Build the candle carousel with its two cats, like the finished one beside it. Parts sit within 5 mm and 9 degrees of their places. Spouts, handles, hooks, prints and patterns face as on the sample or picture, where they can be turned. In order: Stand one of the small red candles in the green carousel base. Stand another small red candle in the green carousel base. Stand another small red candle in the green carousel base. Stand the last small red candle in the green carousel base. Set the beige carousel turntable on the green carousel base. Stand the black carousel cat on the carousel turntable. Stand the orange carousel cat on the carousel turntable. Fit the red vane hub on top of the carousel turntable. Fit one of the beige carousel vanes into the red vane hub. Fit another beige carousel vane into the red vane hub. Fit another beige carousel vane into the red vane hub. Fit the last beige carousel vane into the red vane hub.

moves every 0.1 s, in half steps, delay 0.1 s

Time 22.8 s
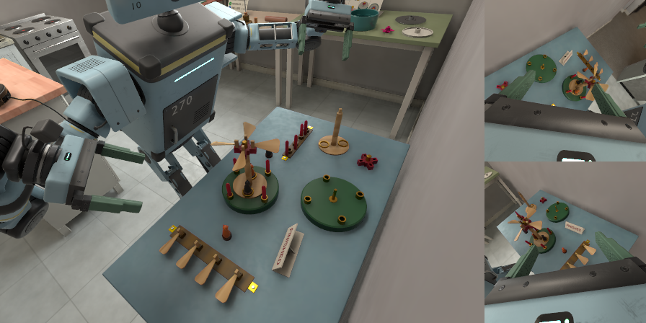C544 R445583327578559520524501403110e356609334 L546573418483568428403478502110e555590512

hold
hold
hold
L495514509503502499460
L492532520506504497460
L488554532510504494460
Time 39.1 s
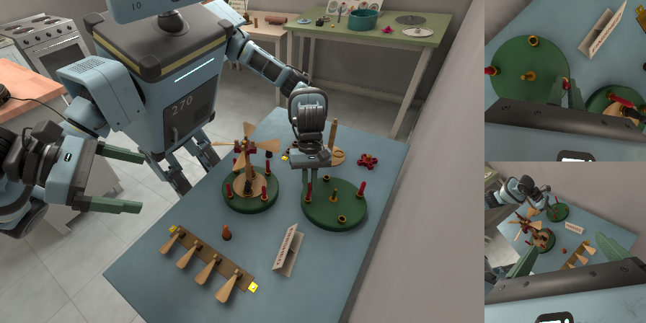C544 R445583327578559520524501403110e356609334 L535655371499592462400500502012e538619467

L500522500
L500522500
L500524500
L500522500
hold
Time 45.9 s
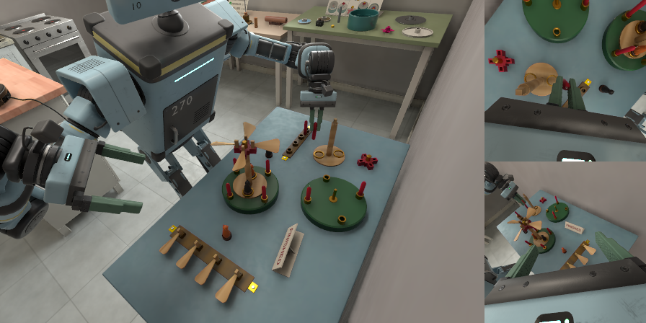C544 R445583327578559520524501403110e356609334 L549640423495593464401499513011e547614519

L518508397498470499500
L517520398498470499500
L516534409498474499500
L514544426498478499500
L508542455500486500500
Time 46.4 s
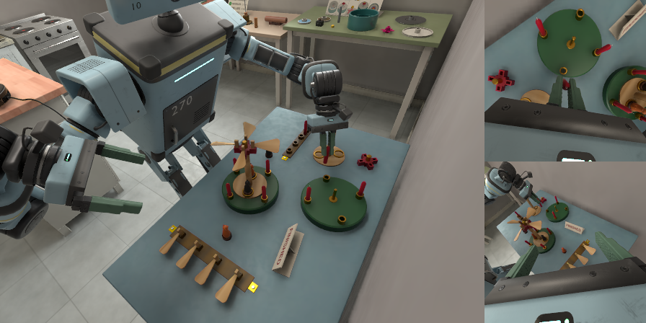C544 R445583327578559520524501403110e356609334 L554646396505593463401500487011e547617491

L505536482
L502524496
L499510502498500499500
L499502502
hold
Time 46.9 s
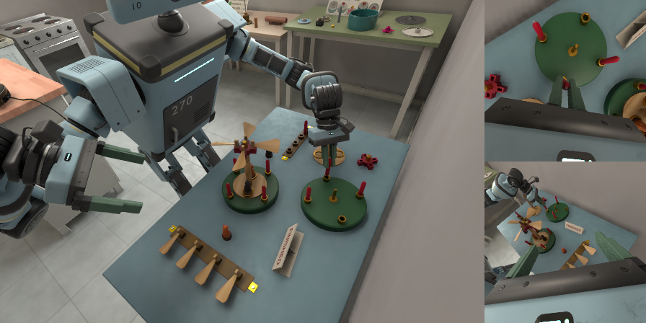C544 R445583327578559520524501403110e356609334 L554652392507593463402500482011e545620486

hold
L502508501
L502514501
L502516501
L502514501
L499516502
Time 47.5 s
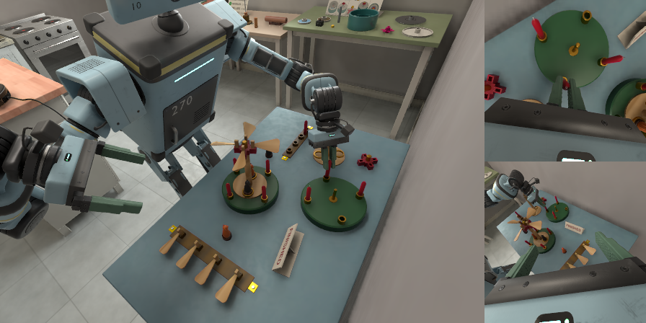C544 R445583327578559520524501403110e356609334 L555654392507593463402500482011e544620487

L500520500
L500522500
L500524500
L500524500
L500520500
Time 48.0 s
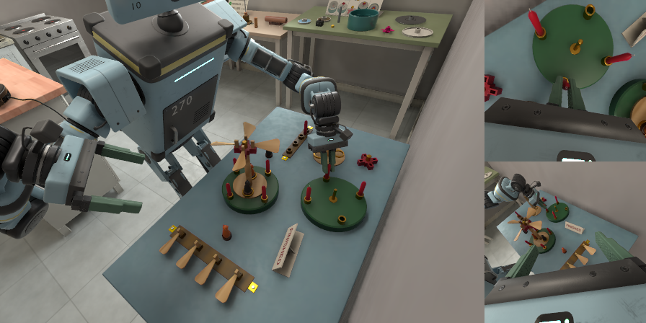C544 R445583327578559520524501403110e356609334 L555659392507593463402500482011e543622488

hold
hold
hold
L500516500502498501520
hold
hold
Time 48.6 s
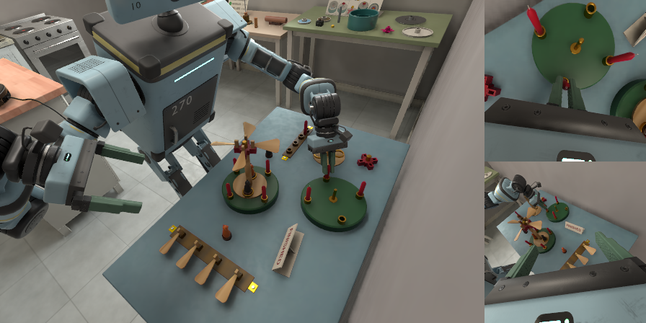C544 R445583327578559520524501403110e356609334 L555660392507593463402500482014e543623488

hold
hold
hold
hold
L501480503
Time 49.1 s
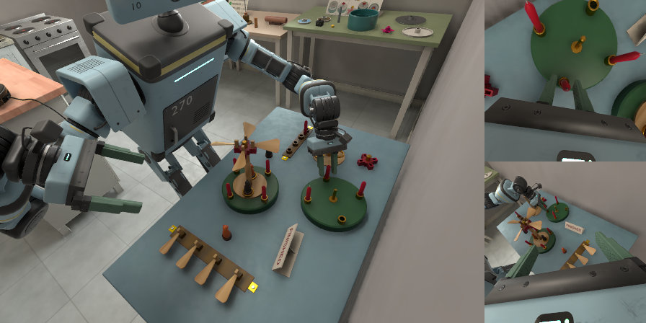C544 R445583327578559520524501403110e356609334 L555661392507593463402500482031e543623488

L500458509
L498436521
L495428536500502500500
L493432562
L493448587500502500500
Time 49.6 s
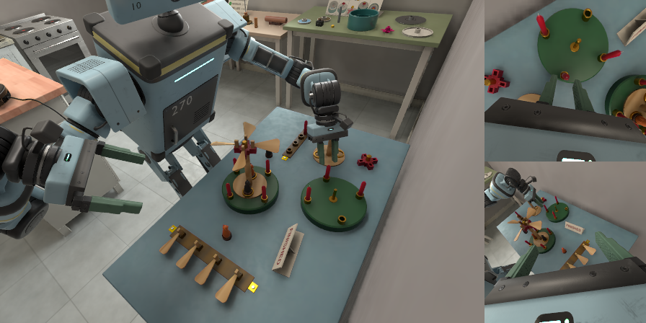C544 R445583327578559520524501403110e356609334 L554649397507593463402500482031e546619491

L493462600500504500500
L490472605499504502500
L491482608497502501500
L491492608498502499500
L490502610500504500500
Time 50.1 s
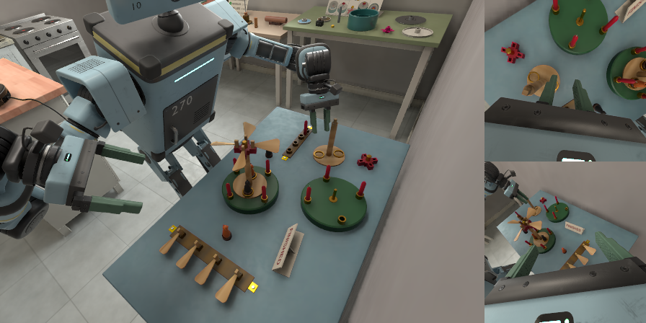C544 R445583327578559520524501403110e356609334 L552638423507592461401500484031e547614517

L491512608499504502500
L492522606
L491530604499502502500
L492540593
L494548576498502499500
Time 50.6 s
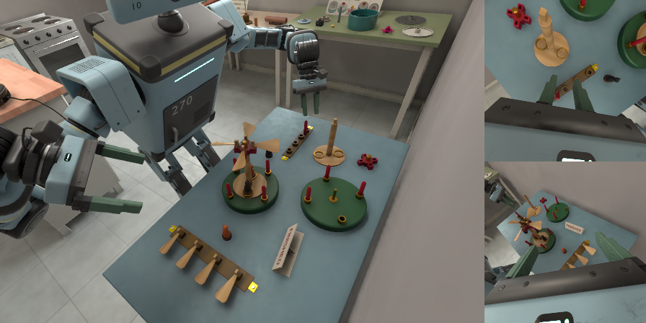C544 R445583327578559520524501403110e356609334 L550642453505591460401500487031e537601551

L498546546
L499536520500502500500
L500522504
L500510500
hold
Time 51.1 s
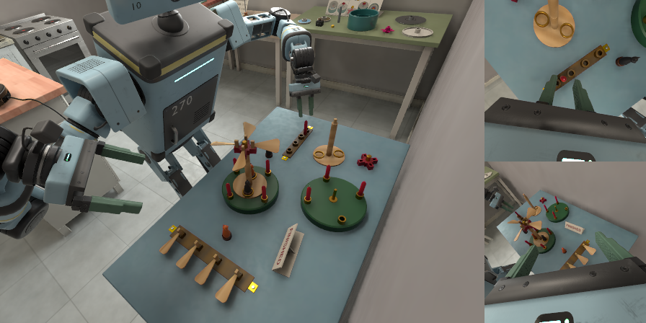C544 R445583327578559520524501403110e356609334 L549652464505591459401500488031e530590561

hold
hold
L504516497
L503532495
L502542492
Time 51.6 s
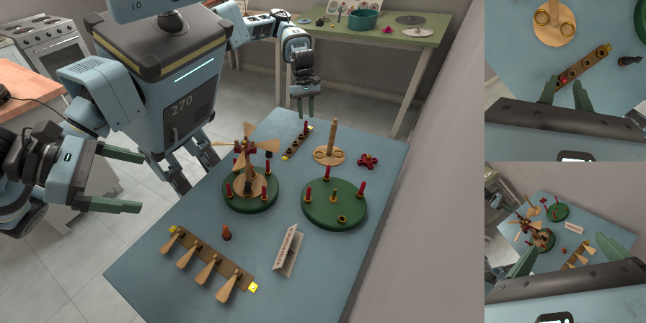C544 R445583327578559520524501403110e356609334 L549655464505591459401500488031e530591561

L502544492
L500538496
L500526496
L501512498
L500504500
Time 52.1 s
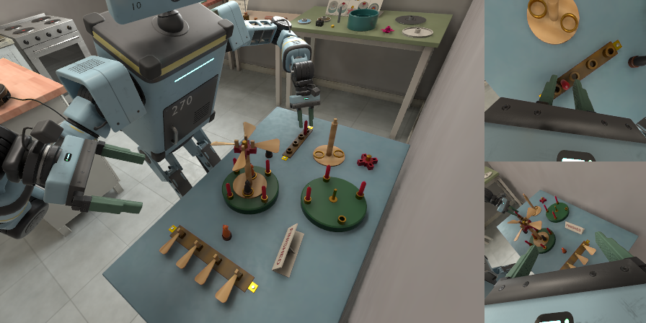C544 R445583327578559520524501403110e356609334 L549664462505591459401500488031e531598558

hold
hold
L500500500500500500468
hold
hold
hold
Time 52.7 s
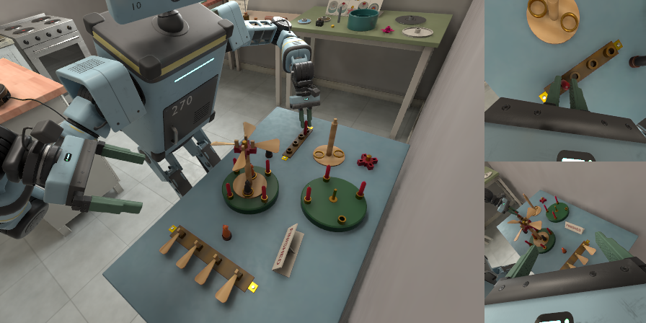C544 R445583327578559520524501403110e356609334 L549664462505591459401500488017e531599558

hold
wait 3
L500484500
L500466500
L502454492
L502448479
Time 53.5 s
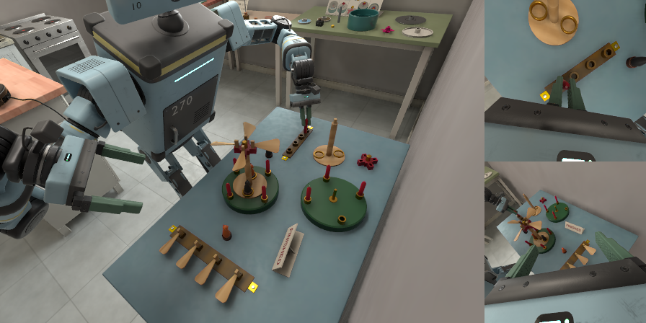C544 R445583327578559520524501403110e356609334 L549662462505591459401500488011e531597559

L502448449500498500500e526536459
L506452420500496500500e539566426
L506460402500494500500e545576401
L505466399500494500500
L505468399500496500500
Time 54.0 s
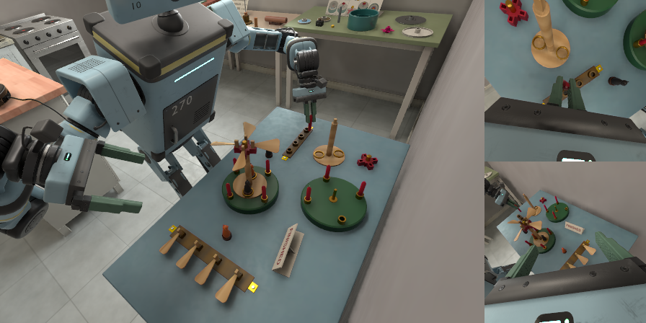C544 R445583327578559520524501403110e356609334 L550648446506591459401500485011e539608544

L506466397500496500500
L506466397500494500500
L507464400
L507464400498496499500
L505466399498494499500
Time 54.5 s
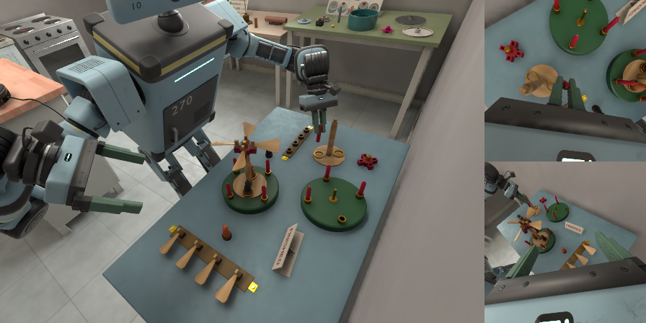C544 R445583327578559520524501403110e356609334 L552639418507591460402500481011e547616511

L505470399498494499500
L506476397500496500500
L506490393500496500500
L506504393498494499500
L507518395498494499500
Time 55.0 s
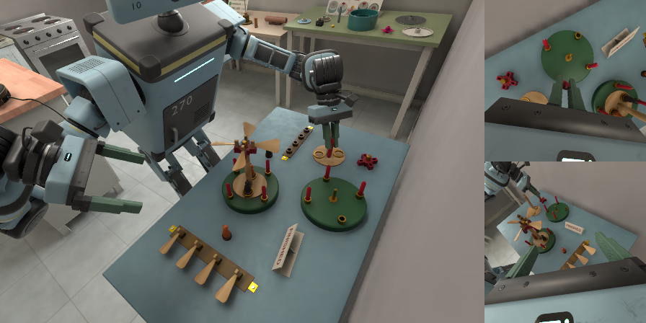C544 R445583327578559520524501403110e356609334 L554632392509591460403499477011e547612481

L508528398498494499500
L506540402
L507548404498496499500
L508554416498496499500
L507558431498496499500
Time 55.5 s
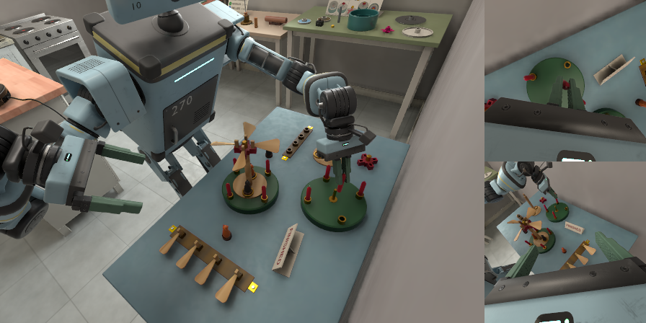C544 R445583327578559520524501403110e356609334 L555639364511591461404500473011e538607457

L503552459
L503538481
L505524496
hold
L499504502
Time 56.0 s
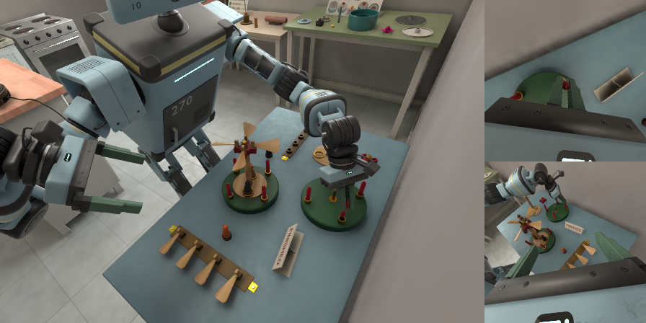C544 R445583327578559520524501403110e356609334 L556652351512591461404500471011e530607447

hold
hold
hold
L502506501500498500500
L504512502
L502514501
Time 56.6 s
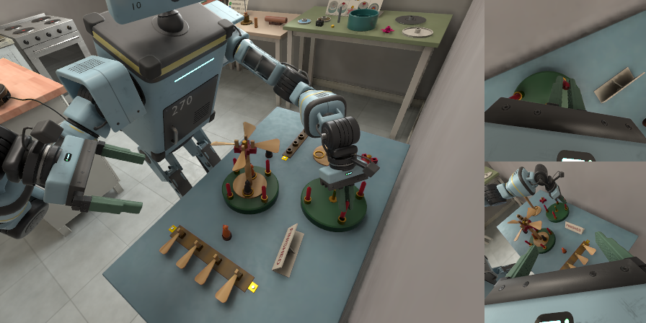C544 R445583327578559520524501403110e356609334 L556652351512591460404500470011e530607447

L501512498
L500516500
L500518500
L502520501
L500524500500500500500
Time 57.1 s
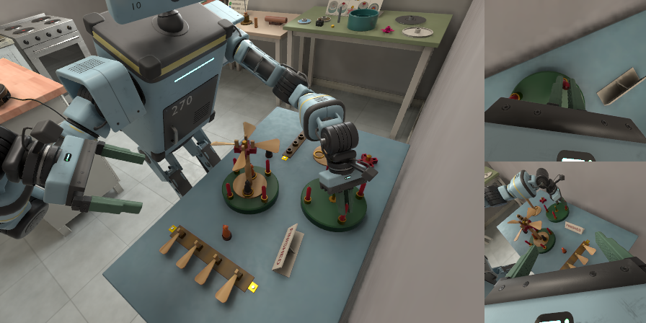C544 R445583327578559520524501403110e356609334 L557656351513591460405500470011e530609447

L500526500
L500524500
L500518500
hold
hold
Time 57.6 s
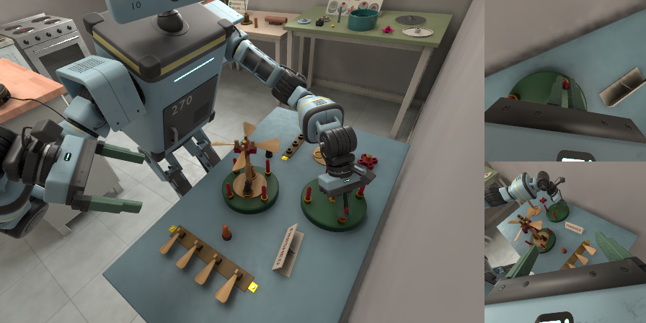C544 R445583327578559520524501403110e356609334 L556659351513591460405500470011e529610447

L500514500502500501521
hold
hold
L501500498
hold
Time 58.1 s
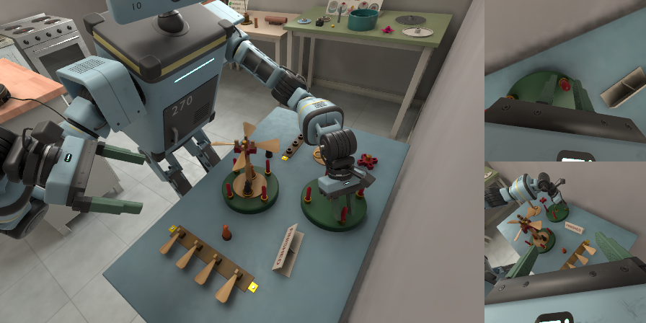C544 R445583327578559520524501403110e356609334 L556661351513591461405500470032e528610447

hold
hold
L500482504500500500510
L498462508
L498442517
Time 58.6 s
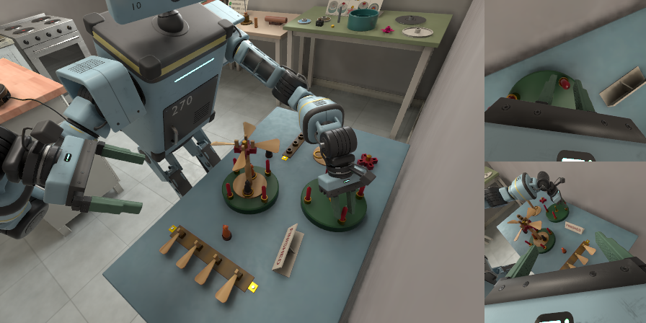C544 R445583327578559520524501403110e356609334 L556658352513591461405500470040e529610447

L499430531500502500500
L506434557500508500500
L509450582500512500500e546516576
L514464595499514502500
L514468598499514502500
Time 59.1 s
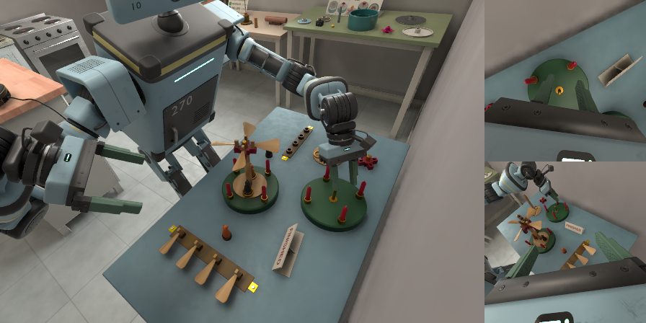C544 R445583327578559520524501403110e356609334 L558642366511591459403501476042e539609460

L513470600500514500500
L511472600502514501500
L513472600502514501500
L513472600499514502500
L513472600499514502500
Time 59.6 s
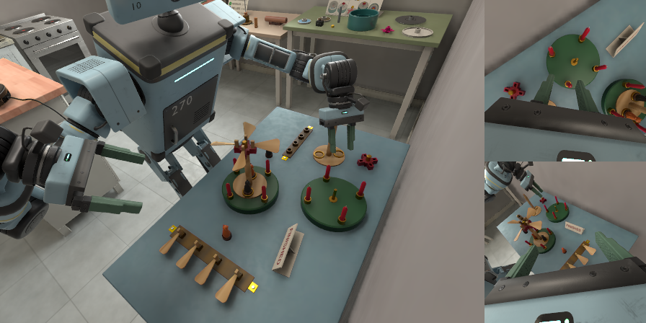C544 R445583327578559520524501403110e356609334 L561634393506591458401501488042e548611485

L513472600500516500500
L513472600502516501500
L512472599501514503500
L513480592499514502500
L511494582500512500500
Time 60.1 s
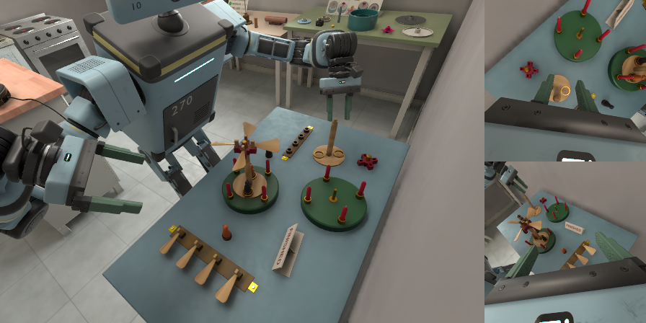C544 R445583327578559520524501403110e356609334 L564626418500590457400500501042e551608510

L508510554500508500500
L503520524
L502518505502502501500
L503508499
hold
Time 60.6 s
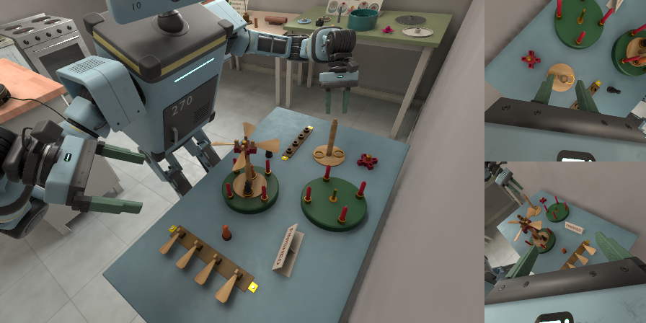C544 R445583327578559520524501403110e356609334 L566628430497590457400500508042e549608522

hold
hold
L499516497
L501532494
L502546492
L500552491
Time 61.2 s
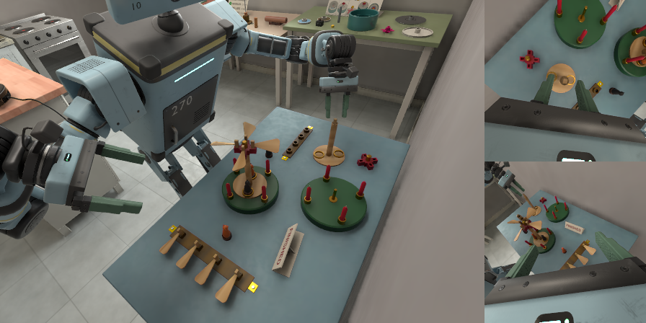C544 R445583327578559520524501403110e356609334 L566633430497590458400500507042e548609522

L500552491
L499546493
L498536495
L500524496
L501512498
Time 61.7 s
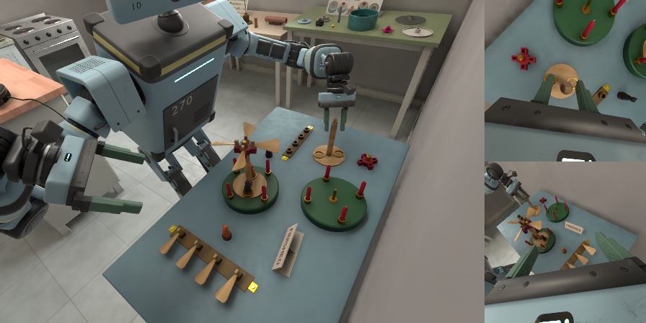C544 R445583327578559520524501403110e356609334 L566645428497590458400500508042e546614522

L500504500
hold
hold
L500500500499500502460
L500500500499500502460
L500500500500500500461
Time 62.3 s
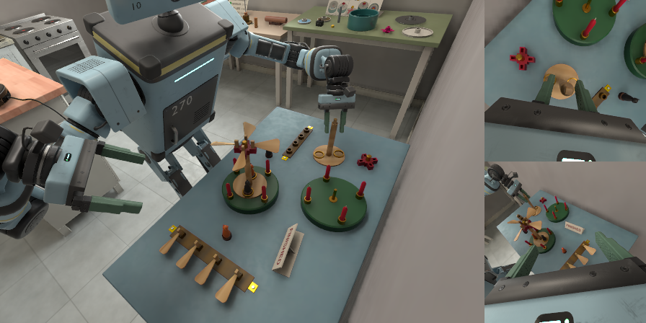C544 R445583327578559520524501403110e356609334 L566646427496590457400499508032e546615522

hold
hold
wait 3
L500482500
L500462496500498500500
L498442483500490500500
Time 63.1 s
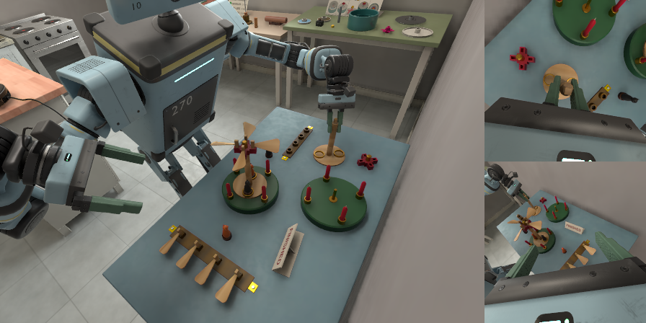C544 R445583327578559520524501403110e356609334 L566645427496590457400499508019e546614522

L495428470500482500500
L493418458500474500500
L491416448500468500500
L489422440500466500500
L490430436501466498500
